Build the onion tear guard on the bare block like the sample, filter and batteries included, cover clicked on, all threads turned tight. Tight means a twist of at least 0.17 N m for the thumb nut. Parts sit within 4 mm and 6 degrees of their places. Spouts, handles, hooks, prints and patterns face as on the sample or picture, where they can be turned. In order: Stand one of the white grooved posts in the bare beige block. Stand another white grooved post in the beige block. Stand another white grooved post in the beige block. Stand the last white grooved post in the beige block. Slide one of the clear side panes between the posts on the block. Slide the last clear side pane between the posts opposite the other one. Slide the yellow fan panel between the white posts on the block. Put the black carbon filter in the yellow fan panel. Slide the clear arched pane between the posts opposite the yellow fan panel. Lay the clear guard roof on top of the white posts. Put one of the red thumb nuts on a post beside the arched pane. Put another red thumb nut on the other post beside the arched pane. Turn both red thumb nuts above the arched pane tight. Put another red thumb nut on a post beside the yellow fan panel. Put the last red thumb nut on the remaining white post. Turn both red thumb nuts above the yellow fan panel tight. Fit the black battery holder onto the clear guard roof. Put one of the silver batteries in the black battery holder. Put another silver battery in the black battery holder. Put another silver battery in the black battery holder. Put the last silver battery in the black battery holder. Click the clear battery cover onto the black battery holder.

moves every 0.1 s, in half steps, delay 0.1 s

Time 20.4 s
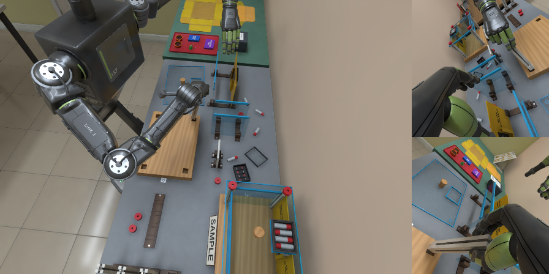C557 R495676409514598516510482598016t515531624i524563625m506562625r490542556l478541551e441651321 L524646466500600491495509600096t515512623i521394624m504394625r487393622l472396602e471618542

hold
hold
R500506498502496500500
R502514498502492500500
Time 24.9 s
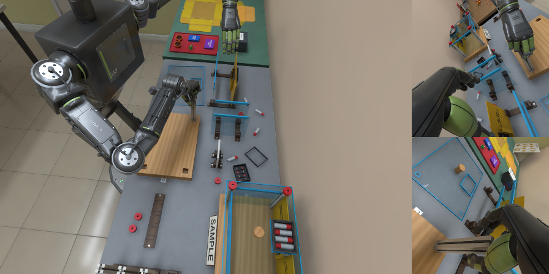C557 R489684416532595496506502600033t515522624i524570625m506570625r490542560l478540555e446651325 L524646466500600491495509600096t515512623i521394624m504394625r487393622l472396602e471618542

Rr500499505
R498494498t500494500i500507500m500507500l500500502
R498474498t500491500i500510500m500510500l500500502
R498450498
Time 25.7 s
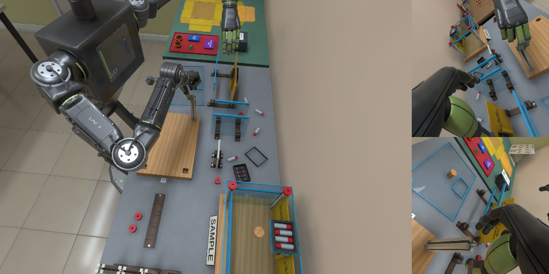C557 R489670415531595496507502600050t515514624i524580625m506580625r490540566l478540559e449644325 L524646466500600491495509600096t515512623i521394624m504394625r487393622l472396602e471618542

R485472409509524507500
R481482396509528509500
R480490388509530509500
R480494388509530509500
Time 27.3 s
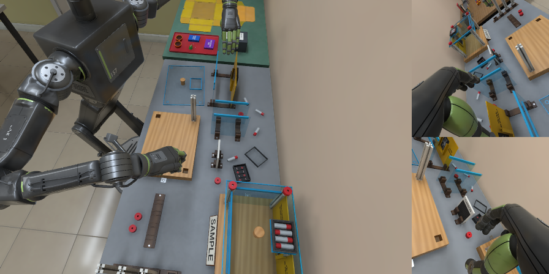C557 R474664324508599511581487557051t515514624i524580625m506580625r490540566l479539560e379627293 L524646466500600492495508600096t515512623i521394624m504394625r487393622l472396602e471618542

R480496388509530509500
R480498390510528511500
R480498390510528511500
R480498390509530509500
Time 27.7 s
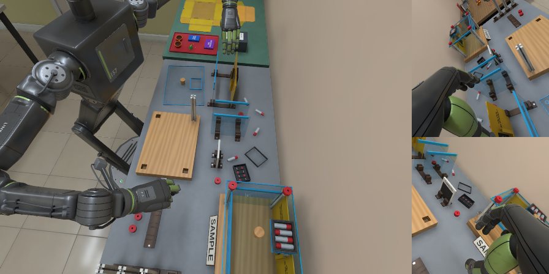C557 R470664300504598518592490537051t515514624i524580625m506580625r490540566l479539560e374624294 L524646466500600492495508600096t515512623i521394624m504394625r487393622l472396602e471618542

R480496390509530509500
R480498390509530509500
R480500390509530509500e526506496
R480504392509530509500e536506495
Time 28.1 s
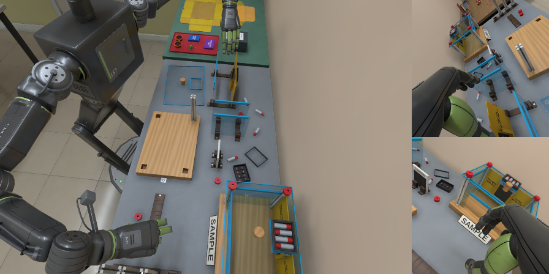C557 R466664276502597525599494515051t515514624i524580625m506580625r490540566l479539560e375625294 L524646466500600492495508600096t515512623i521394624m504394625r487393622l472396602e471618542

R484510399507528509500
R483518409507524509500
R489522437505518505500
R493524469503510504500
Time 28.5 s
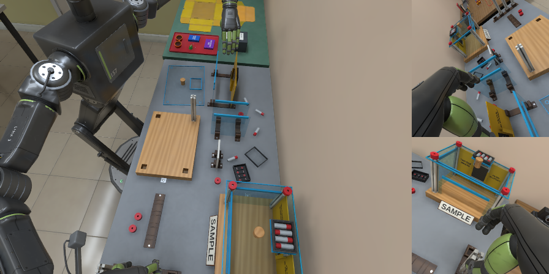C557 R463667256502595531600500495051t515514624i524580625m506580625r490540566l479539560e385627293 L524646466500600492495508600096t515512623i521394624m504394625r487393622l472396602e471618542

R496514488498504502500
hold
hold
hold
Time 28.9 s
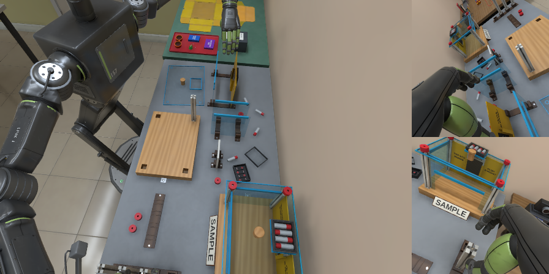C557 R462670253501595531600501492051t515514624i524580625m506580625r490540566l479539560e388628293 L524646466500600492495508600096t515512623i521394624m504394625r487393622l472396602e471618542

hold
hold
R501498504
hold
hold
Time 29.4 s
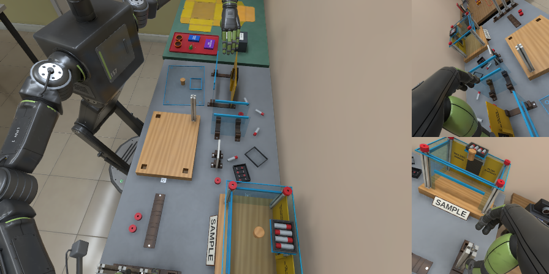C557 R463670253501595531600501492051t515514624i524580625m506580625r490540566l479539560e388628293 L524646466500600492495508600096t515512623i521394624m504394625r487393622l472396602e471618542

hold
R498512502t500505500i500495500m500495500
R501528504
R501542504t500505500i500495500m500495500
R500546502t500504500i500496500m500495500
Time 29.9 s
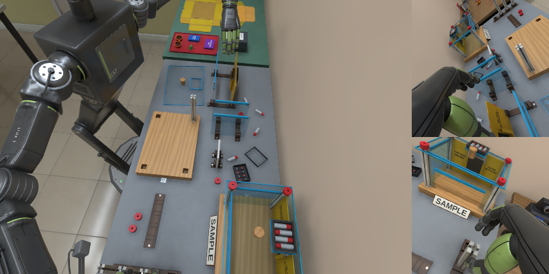C557 R463672253501595531600501492046t515516624i524577625m506577625r490540566l479539560e388629293 L524646466500600492495508600096t515512623i521394624m504394625r487393622l472396602e471618542

R498544502t500503500i500496500m500495500
R498534502t500503500i500496500m500495500
R498520502t500504500i500496500m500495500
R498510502i500496500m500495500
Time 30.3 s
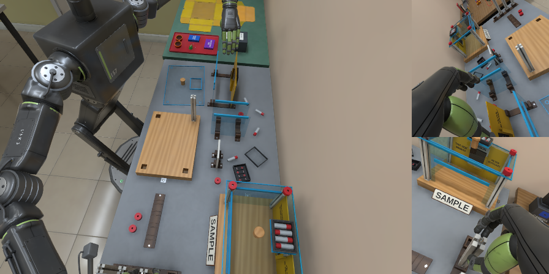C557 R463683253501595531600501492034t515521624i524571625m506570625r490540566l479539560e389633294 L524646466500600492495508600096t515512623i521394624m504394625r487393622l472396602e471618542

R498504502t500504500i500496500m500495500
Rt500504500i500496500m500495500
R498498500502500500500t500504500i500496500m500495500
Rt500504500i500496500m500495500
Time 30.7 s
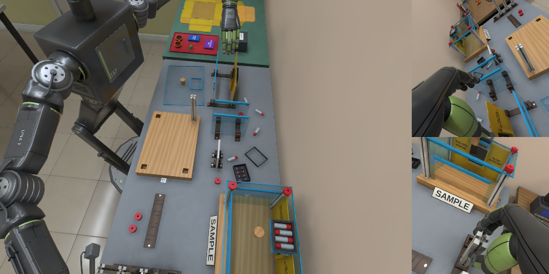C557 R463684253501595531600501492024t515526624i524566625m506564625r490540566l479539560e389633294 L524646466500600492495508600096t515512623i521394624m504394625r487393622l472396602e471618542

Rt500504500i500496500m500495500
Rt500499500i500496500m500501500
R498498502i500496500
Rt500509498i499498499m500496498l500500499
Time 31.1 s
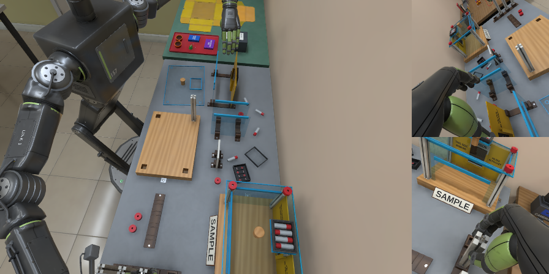C557 R463684253501595532600501492019t515527625i524562625m506561626r490540566l479539560e389634294 L524646466500600492495508600096t515512623i521394624m504394625r487393622l472396602e471618542

Rt501518495i499496498m500491497r500500497l500500497
Rt502523493i498493497m500489496
Rr500500497l501500497
Rt502520494i499491497r500500497l501501497
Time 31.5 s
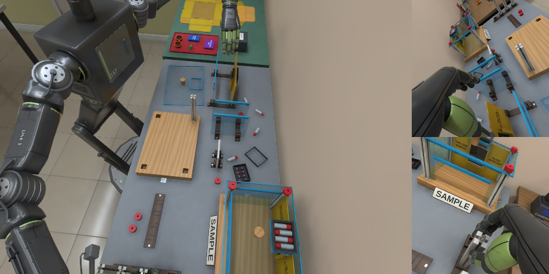C557 R463684253501595532600501492017t515529624i523562625m506561625r490540564l479539558e389634294 L524646466500600492495508600096t515512623i521394624m504394625r487393622l472396602e471618542

R498494502r500500497
R498474502r500500497l500500498
R499452504m499489495r500500497l500500498
R498442512500496500500
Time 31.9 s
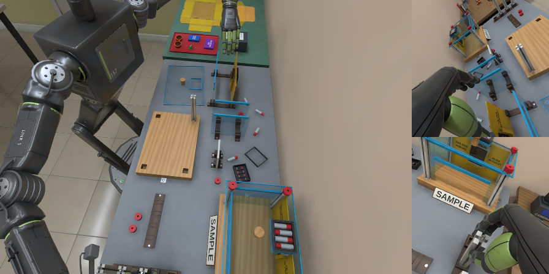C557 R463684253501595532600501492016t516530624i524562625m507561625r490540561l479540555e389633294 L524646466500600492495508600096t515512623i521394624m504394625r487393622l472396602e471618542

R496446529500492500500
R496456559502482500500r499501498l500501498
R495470590506474499500e462482499
R493482608508470499500e458482502
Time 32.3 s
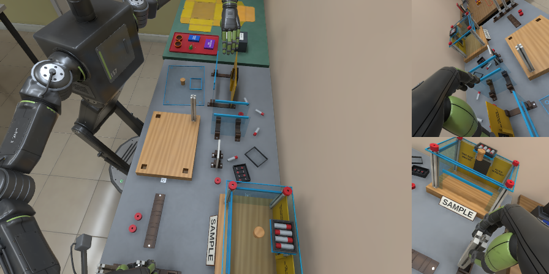C557 R463673257500595532600501496016t516530624i524562625m506561625r491540558l479540553e384629293 L524646466500600492495508600096t515512623i521394624m504394625r487393622l472396602e471618542

R492490612508468499500r500502499l500501499e462482503
R492494614506468499500e468490505
R494496614506468499500e478494503
R494498616508468499500
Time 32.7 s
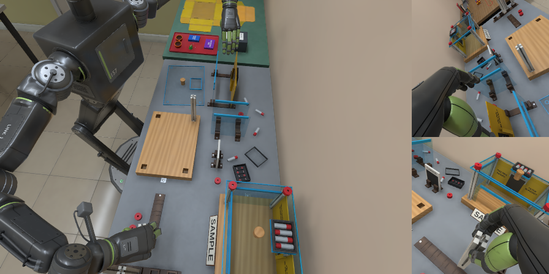C557 R461670283492593535598500522016t516530624i524562625m506561625r490542556l478541551e376626294 L524646466500600492495508600096t515512623i521394624m504394625r487393622l472396602e471618542

R494498614508470499500
R492498614508470499500
R492498612508468499500
R494498612508468499500
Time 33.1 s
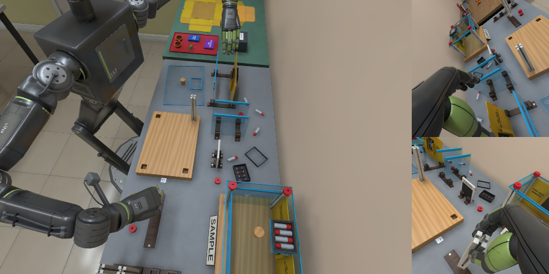C557 R459670304485592537591498541016t516530624i524562625m506560625r490542556l478541551e373625294 L524646466500600492495508600096t515512623i521394624m504394625r487393622l472396602e472618542

R494498614506468499500
R494496614506470499500
R492496612506470499500
R492496612508470499500e542526500
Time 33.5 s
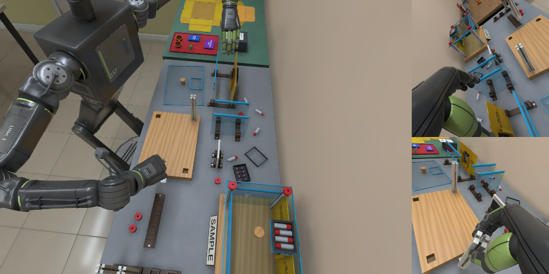C557 R458670331476590536577495563016t516530624i524562625m506560625r490542556l478541551e377629294 L524646466500600492495508600096t515512623i521394624m504394625r487393622l472396602e472618542

R492498614508468499500e553530501
R494498612506470499500e563536505
R494498614506470501500e570540508
R492496614506470499500
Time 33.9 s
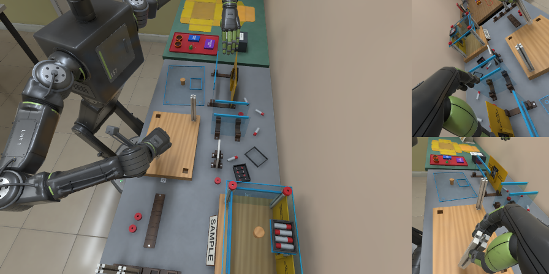C557 R456670356468588534561492579016t516530624i524562625m506560625r490542556l478541551e388636294 L524646466500600492495508600096t515512623i521394624m504394625r487393622l472396602e471618542

R492498614506468499500
R492498612508470499500 L496498501
R492498612508470499500
R492500612506470499500
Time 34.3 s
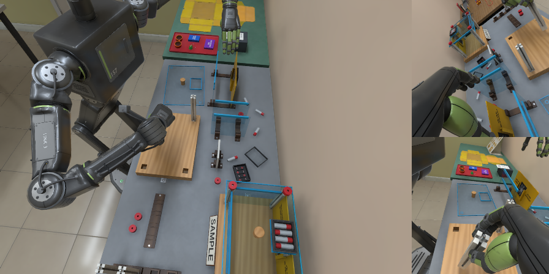C557 R455669377461587530543489590016t516530624i524562625m506560625r490542556l478541551e407645299 L524646466500600492495508600096t515512623i521394624m504394625r487393622l472396602e471618542

R492504612506470499500
R493510604508472499500e590530562
R491518592506474499500
R493522564504482499500
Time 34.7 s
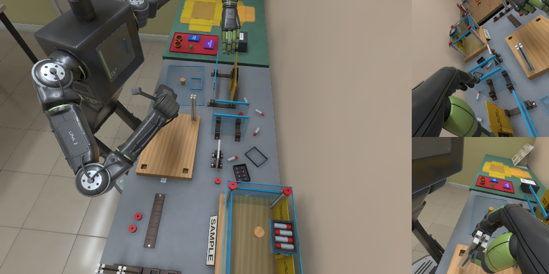C557 R453671404455586523519484597016t516530624i524562625m506560625r490542556l478541551e428653311 L524646466500600492495508600096t515512623i521394624m504394625r487393622l472396602e471618542

R495522533504490499500
R497516508502496498500
R496504501
hold
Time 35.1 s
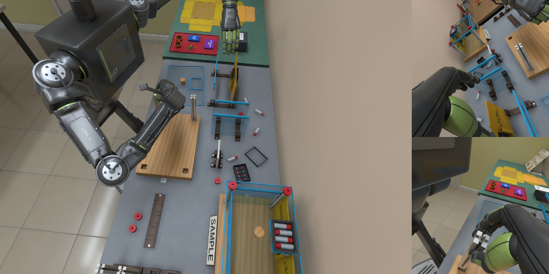C557 R452676413453586520510482598016t516530624i524562625m506560625r490542556l478541551e434657318 L524646466500600491495509600096t515512623i521394624m504394625r487393622l472396602e471618542

hold
hold
R498498498
R497500496
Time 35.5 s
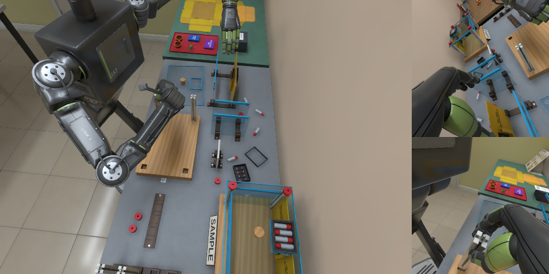C557 R452676413453586520510482598016t516530624i524562625m506560625r490542556l478541551e434657318 L524646466500600491495509600096t515512623i521394624m504394625r487393622l472396602e471618542

R495500495
hold
hold
hold
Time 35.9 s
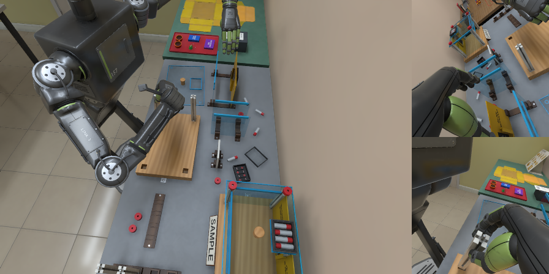C557 R452676412453586520510482598016t516530624i524562625m506560625r490542556l478541551e434657318 L524646466500600491495509600096t515512623i521394624m504394625r487393622l472396602e471618542

R498504502504494499500
R499512504506488499500
R496512503
R498508498
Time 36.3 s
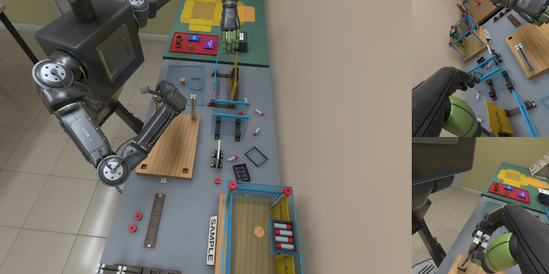C557 R452678413452586520505480598016t516530624i524562625m506560625r490542556l478541551e434658319 L524646466500600491495509600096t515512623i521394624m504394625r487393622l472396602e471618542

R501504494
R503502492
R505500491
R501498494498498498500
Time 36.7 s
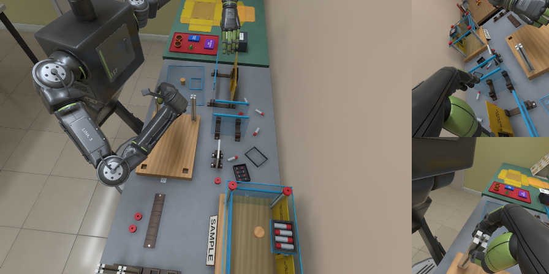C557 R453679412452586520504480598016t516530624i524562625m506560625r490542556l478541551e434659319 L524646466500600492495509600096t515512623i521394624m504394625r487393622l472396602e471618542

R486494512488498490500
R470492533477500481500
R462494542473500478500
R464498542475500477500
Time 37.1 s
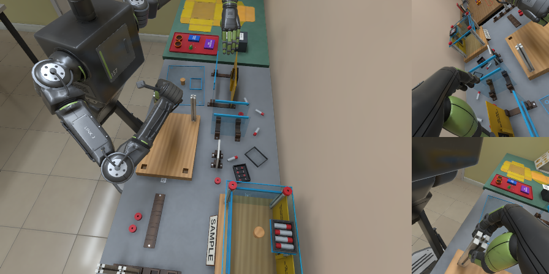C557 R450678415460591510502491600016t516530624i524561625m506560625r490542556l478541551e437656321 L524646466500600492495508600096t515512623i521394624m504394625r487393622l472396602e471618542

R477500525484500486500
R491500507
hold
Rt501519494i499492498m499488495r500501500
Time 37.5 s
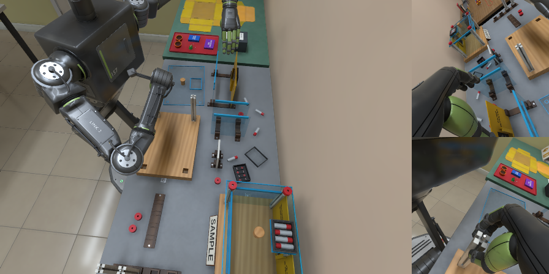C557 R447678420468595500502501600016t516530624i524561625m506560625r490542556l478541551e444652325 L524646467500600491495509600096t515512623i521394624m504394625r487393622l472396602e471618542

Rt501523492i498491497m499487494
R494500501500500498500t502531487i498486495m499483491
R492502503497502496500t503532487
R492508501i498485494m500482491
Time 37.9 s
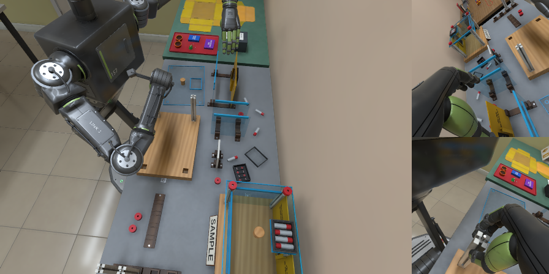C557 R446679420469595500502500600016t516530624i524561625m505560625r490543556l478541551e444652325 L524646466500600491495509600096t515512623i521394624m504394625r487393622l472396602e471618542

R496512499500500498500t503532486
R498516498
R498516498
R496516499
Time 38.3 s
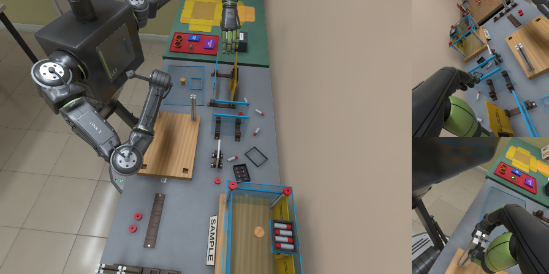C557 R446681420470595500502501600015t516530624i525561625m510560625r490543556l478541551e444653325 L524646466500600492495508600096t515512623i521394624m504394625r487393622l472396602e471618542

R498516498
R498518498
R498518498
R498518498
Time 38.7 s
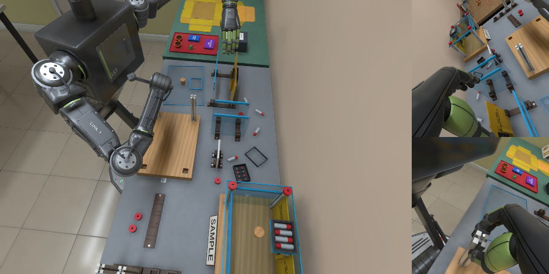C557 R446684420470595500502501600015t517530624i525561625m510560625r490543556l478541551e442655325 L524646466500600491495509600096t515512623i521394624m504394625r487393622l472396602e471618542

R495522497i497487495m495481490
R495522497t502533486i496486495m496484493
hold
hold
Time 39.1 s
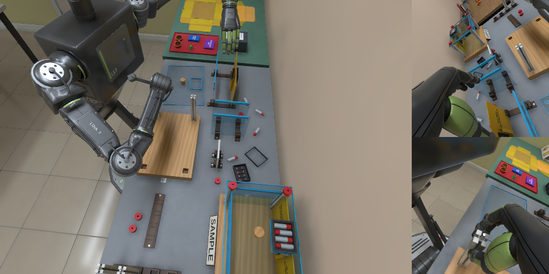C557 R446684420470595500502500600015t517530624i524561624m509560624r490543556l478541551e442655325 L524646466500600491495509600096t515512623i521394624m504394625r487393622l472396602e471618542

R495514495t501517495i499493498m498492497
R495508497t501500500i501500500m501500500
R495504497t500498500i501502500m501502500
R495500497t500496500i501504500m502503500
R495496497t499494500i500508500m500509500r500499502l500499501
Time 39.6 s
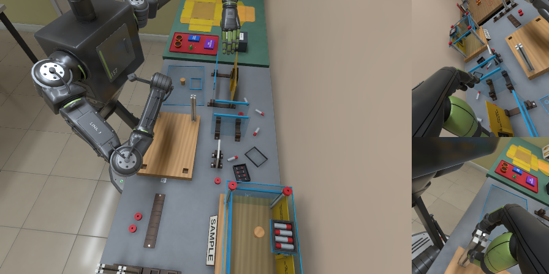C557 R446684420470595500502501600019t518528624i524562625m510561625r490543556l478541551e442655325 L524646466500600491495509600096t515512623i521394624m504394625r487393622l472396602e471618542

R496494499t498494500i500508500m500510500r500500504l501498505
Rt498497500i500504500m498506500r500499504l500499504
Rt498500500m497501500l500499503
Rr500497504l500499504
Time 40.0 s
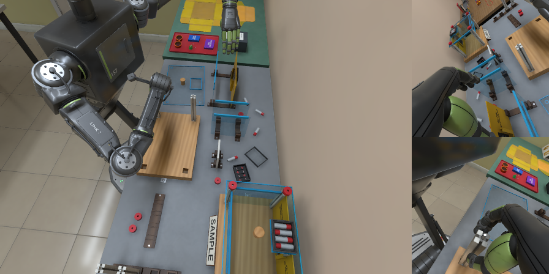C557 R446684420470595500502501600033t516522624i524570625m510571625r490543559l479540554e442655325 L524646466500600492495508600096t515512623i521394624m504394625r487393622l472396602e471618542

Rr500498504
R498494498t500494500i499507500m499507500r500499505l501500503
R498474498t500491500i499510500m499509500r500500502
R498450498r500500502l500500501
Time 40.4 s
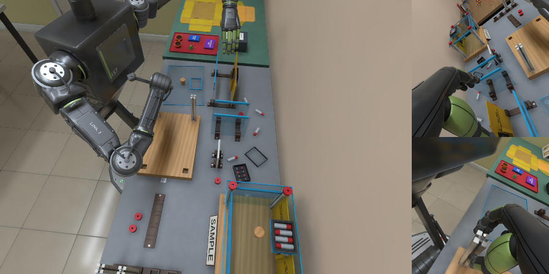C557 R446684420470595500502501600035t515522624i524571625m507572625r490540564l478539558e442655325 L524646466500600491495509600096t515512623i521394624m504394625r487393622l472396602e471618542

R498434498l500500501
R497430492500502500500
R497442466500510500500
R497458436500518500500
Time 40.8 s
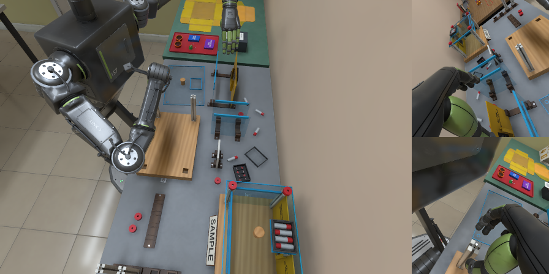C557 R446673420470595500503501600050t515514624i523580625m506579625r490540566l478539560e446649325 L524646466500600491495509600096t515512623i521394624m504394625r487393622l472396602e471618542

R497472408500526500500e423474414
R499482391500530500500e396474406
R498492385500530502500e379476414
R498498385500530502500
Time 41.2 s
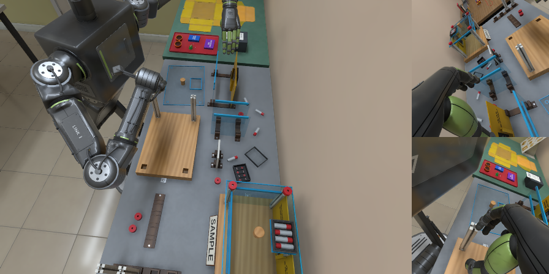C557 R446664402471595506521500598050t515514624i523580625m506579625r490540566l479539560e431643308 L524646466500600491495509600096t515512623i521394624m504394625r487393622l472396602e471618542

R500498385500532500500
R500498387498532500500
R498498385498530500500
R498498385500530500500
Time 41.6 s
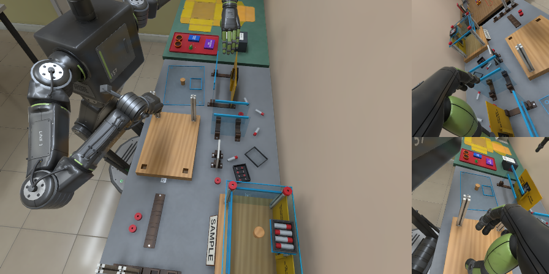C557 R447664378472595513543500590050t515514624i523580625m506579625r490540566l479539560e401636295 L524646466500600491495509600096t515512623i521394624m504394625r487393622l472396602e471618542

R497498383500532500500
R498500385498532502500
R498500385498530502500
R500498387500530500500
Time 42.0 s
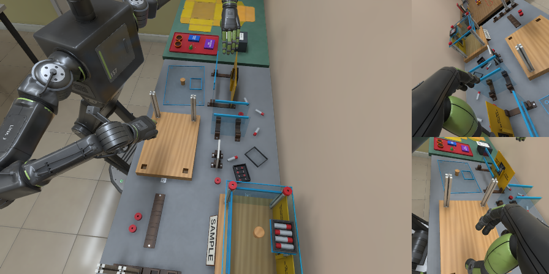C557 R447664353476595520563500577050t515514624i523580625m506579625r490540566l479539560e376626294 L524646466500600491495509600096t515512623i521394624m504394625r487393622l472396602e471618542

R500498387500530500500
R498498387500530500500
R498498387498532500500
R498498387498532500500
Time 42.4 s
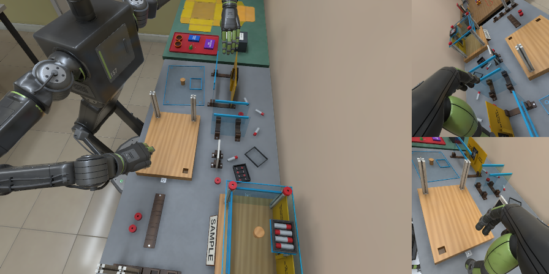C557 R447664329481595525579500561050t515514624i523580625m506579625r490540566l479539560e364617296 L524646466500600491495509600096t515512623i521394624m504394625r487393622l472396602e471618542

R498498387500530500500
R498500387500532500500
R498500387498532500500
R498498389498530500500
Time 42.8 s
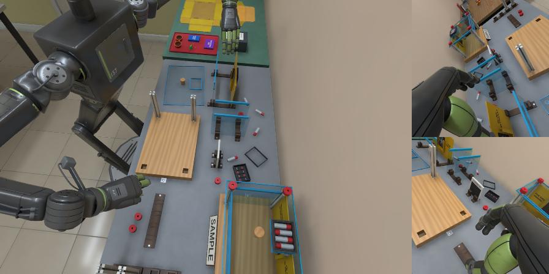C557 R447664305487595529591500541050t515514624i523580625m506579625r490540566l479539560e360613298 L524646466500600492495508600096t515512623i521394624m504394625r487393622l472396602e471618542

R498496389500530500500
R499498391500532500500
R498500389498532502500
R499504391498530502500
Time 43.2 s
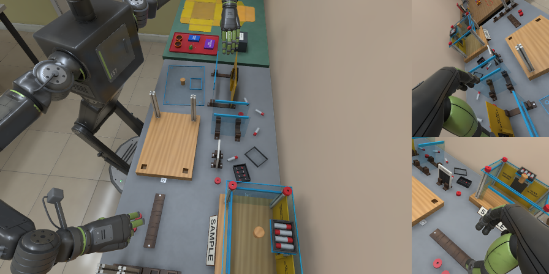C557 R447664281494595532598500519050t515514624i523580625m506579625r490540566l479539560e363616297 L524646466500600492495508600096t515512623i521394624m504394625r487393622l472396602e471618542

R500512399500528500500
R499518411498526500500
R499522437498520500500
R499524468498512500500
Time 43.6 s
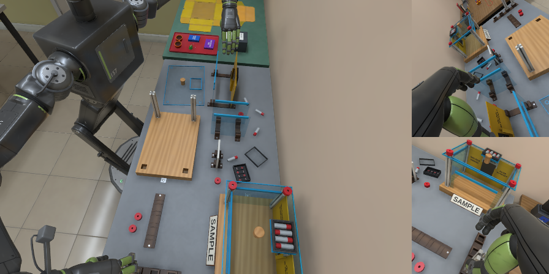C557 R447667259500595532600501497050t515514624i523580625m506579625r490540566l479539560e371622295 L524646466500600492495508600096t515512623i521394624m504394625r487393622l472396602e471618542

R501514490e506496497
Re500494500
hold
hold
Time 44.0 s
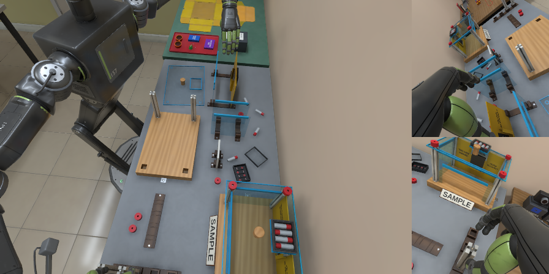C557 R448670254502595532600501492050t515514624i523580625m506579625r490540566l479539560e373623294 L524646466500600492495508600096t515512623i521394624m504394625r487393622l472396602e471618542

hold
hold
hold
R501496506
hold
